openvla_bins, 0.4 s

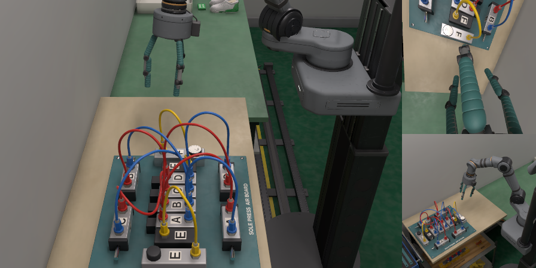R -92 -132 1279, -11 90 42, -48 32 -81, 90. Base. Camera 853, 1 -81 -59

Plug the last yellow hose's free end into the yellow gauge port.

128 122 125 132 130 126 178 128 128 128
